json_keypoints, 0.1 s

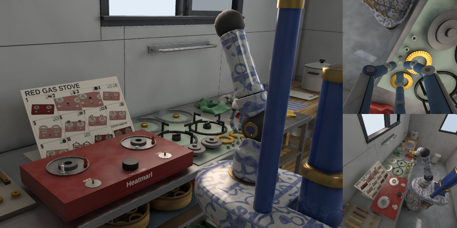R 298 -279 76, 0 1 -100, 100 0 0, 20, tips 0 -18 146, 16 9 147, -15 9 147. Base. Camera -424 904 576, 66 -69 -31, -71 -70 4
{"arm": {"points": [297.7, -279.9, 196.5, 277.9, -278.6, 76.5, 317.6, -278.5, 76.5], "thumb": [0.0, -17.5, 146.5], "index": [15.7, 8.8, 146.8], "middle": [-15.4, 9.2, 146.6]}, "base": [0.0, 0.0, 0.000]}

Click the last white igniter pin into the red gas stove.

{"arm": {"points": [297.4, -279.3, 193.9, 277.6, -278.5, 73.9, 317.5, -278.4, 73.9], "thumb": [0.0, -18.0, 146.1], "index": [16.3, 8.5, 146.3], "middle": [-15.9, 8.8, 145.9]}}
